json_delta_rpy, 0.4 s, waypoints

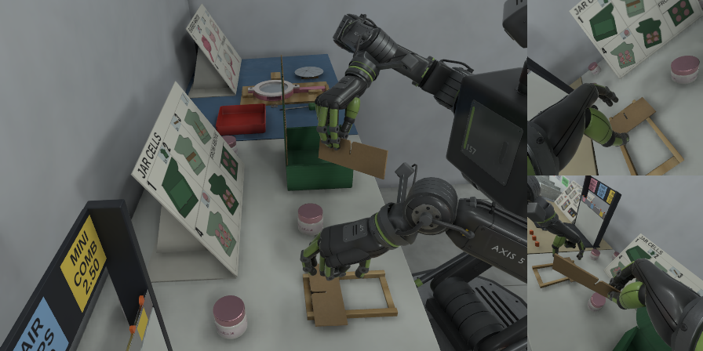R 464 -8 1020, 19 28 -94, 90 34 29, 0, tips 15 41 124, 24 54 125, 6 55 125, -10 43 56, -22 42 51. L 547 219 902, 5 -16 -99, -93 36 -10, 66, tips 15 -6 125, 24 -87 126, 6 -87 126, -9 -40 66, -22 -40 59. Base. Camera 749 700 1453, -15 -82 -56, -97 22 -7

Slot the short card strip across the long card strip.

{"right": {"position": {"x": -12.2, "y": 6.4, "z": -5.6}, "rotation": {"roll": 6.2, "pitch": -1.6, "yaw": -16.6}, "thumb": {"thumb_x": 1.1, "thumb_y": 11.2, "thumb_z": -4.0}, "index": {"index_x": -1.4, "index_y": -5.6, "index_z": -1.7}, "middle": {"middle_x": 0.1, "middle_y": -5.3, "middle_z": -2.4}, "ring": {"ring_x": -0.1, "ring_y": 0.2, "ring_z": -0.1}, "little": {"little_x": 1.1, "little_y": -1.8, "little_z": 1.4}}, "left": {"position": {"x": 17.5, "y": 16.3, "z": -29.9}, "rotation": {"roll": 4.9, "pitch": 4.1, "yaw": 9.2}, "thumb": {"thumb_x": 0.1, "thumb_y": 0.4, "thumb_z": 0.0}, "index": {"index_x": 0.0, "index_y": -0.5, "index_z": 0.0}, "middle": {"middle_x": 0.0, "middle_y": -0.2, "middle_z": 0.0}, "ring": {"ring_x": 0.0, "ring_y": 0.0, "ring_z": 0.1}, "little": {"little_x": 0.6, "little_y": 0.2, "little_z": -1.3}}, "base": {"forward": -0.5, "left": -0.6, "turn_left": 0.0}}
